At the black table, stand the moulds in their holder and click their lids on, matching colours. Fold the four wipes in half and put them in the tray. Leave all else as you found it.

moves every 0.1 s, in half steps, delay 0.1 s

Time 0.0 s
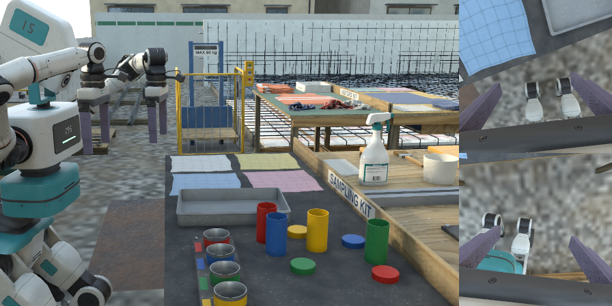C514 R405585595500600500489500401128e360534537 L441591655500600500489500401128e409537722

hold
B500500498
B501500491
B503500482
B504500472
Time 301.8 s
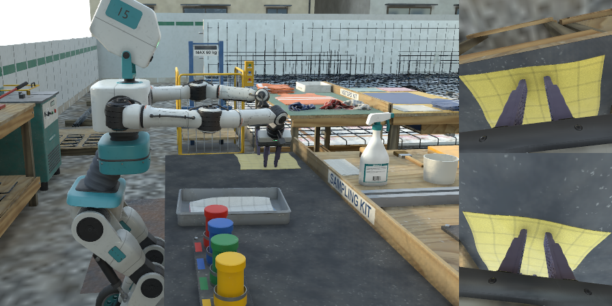C514 R544639744496587549400500492032e484578671 L540640792502598478600500508032e465571816

hold
hold
hold
R500504500
R500506500 L500504500
hold
R500508500
L500506500
hold
hold
R500510500500500500497 L500506500500500500497
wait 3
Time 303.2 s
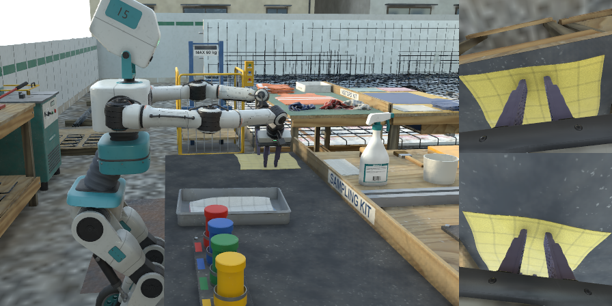C514 R544639744496587549400500492030e484578670 L540640792502598478600499508032e464571817

R500508500498500500500
hold
R500510502
L502506502
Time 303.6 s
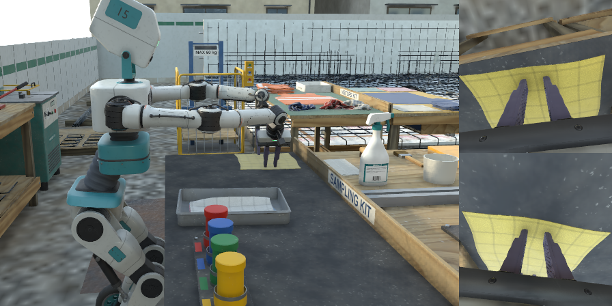C514 R544639744496587549400500492030e484578670 L540640792502598478600500508030e464571817

R500510500500500500494 L502508502500500500495
hold
hold
hold
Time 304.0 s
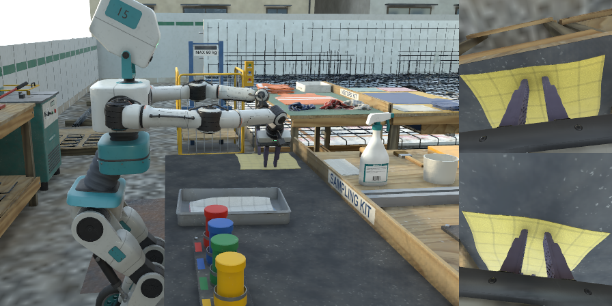C514 R544639744496587549400500492030e484578670 L540640792502598478600500508025e464571817

hold
hold
R502510502498500500496 L502506502500500500495
hold
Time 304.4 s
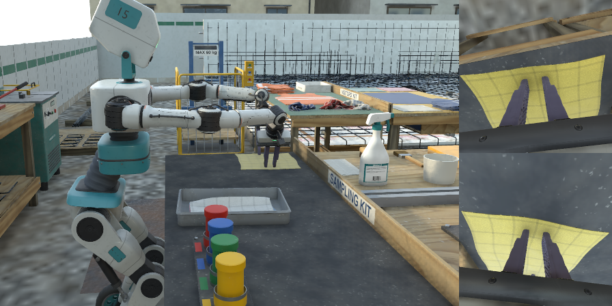C514 R543639744496587549400500492021e484578670 L540640792502598478600500508025e464571817

L502508502
R502508500
hold
hold
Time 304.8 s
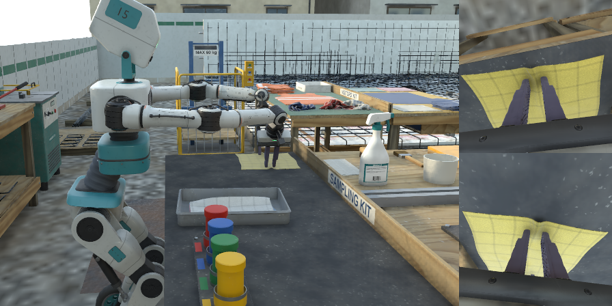C514 R543639744496587549400500492021e484578670 L540640792502598478600500508021e464571817

R502510502500500500495 L502508502500500500495
hold
R502510500500500500495
hold
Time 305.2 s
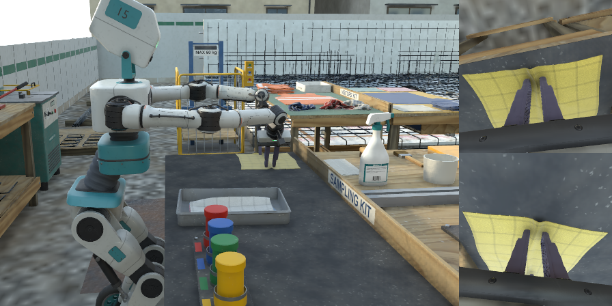C514 R543639744496587549400500492020e484578670 L540640792502598478600500508017e464571817

hold
hold
R502510502498500500495 L502506502500500500495
hold
R502510500498500500495 L502508502
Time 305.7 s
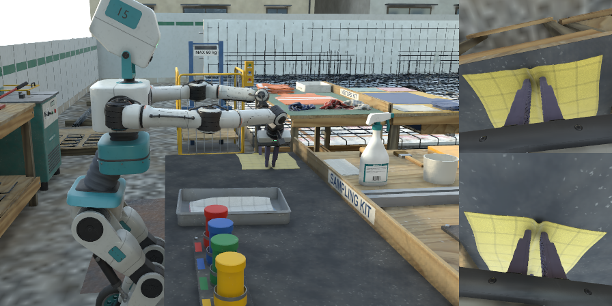C514 R544639744496587549400500492016e484578671 L540640792502598478600500508016e464571817

R502508500
hold
R502502500500500500500 L502502500
hold
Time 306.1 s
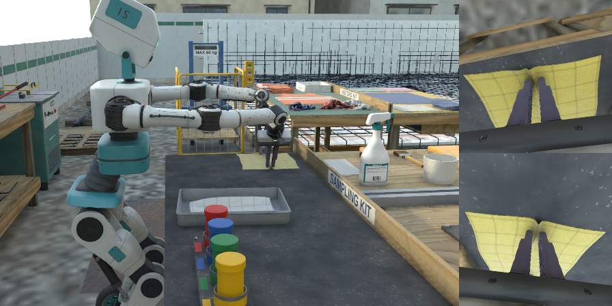C514 R544639744496587549400500492013e484578671 L540640792502597478600500508012e464571817

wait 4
R500504500
R500506502 L500504502
L500506502
R500508502500500500496 L500506500500500500497
L500506500500500500505
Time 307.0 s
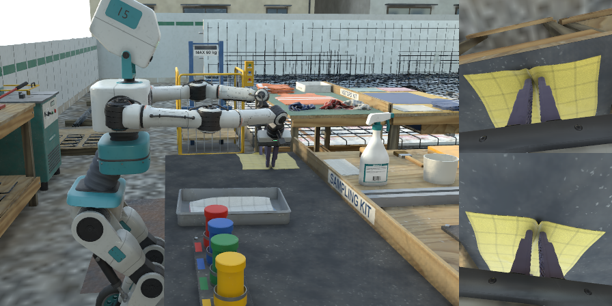C514 R544639745496587549400500492012e484578671 L540640792502598478600500508012e464571817

hold
hold
hold
L500508502
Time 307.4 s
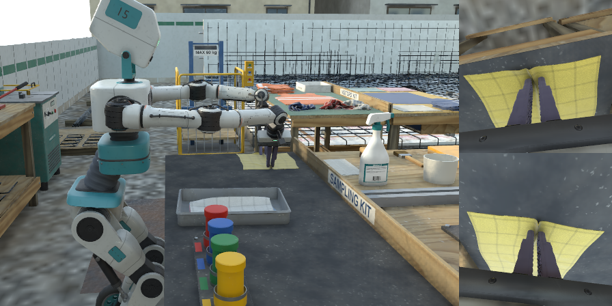C514 R544639745496587549400500492007e484578671 L540640792502598478600499508012e464571817

hold
hold
R500510502 L502506502500500502506
R500510502498500500497
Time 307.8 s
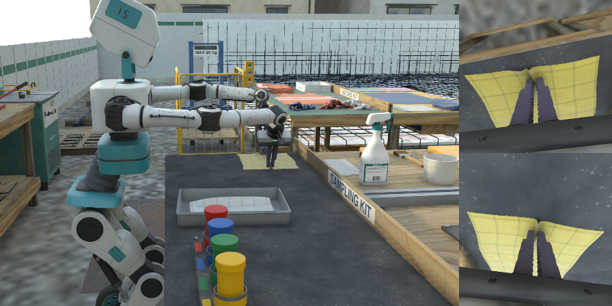C514 R544639745496587549400500492007e484578671 L540640792502597478600500508004e465571816

L500508500500500500500
hold
R500508500500500500506
hold
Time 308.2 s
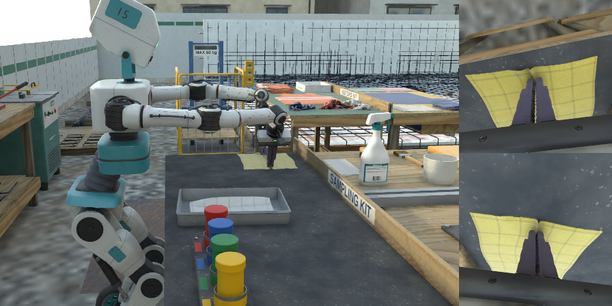C514 R544639745496587549400500492002e484578671 L540640792502597478600499508004e464571817

R502510502500500502495 L500508502500500502490
hold
L500506500
L500506500500500500500
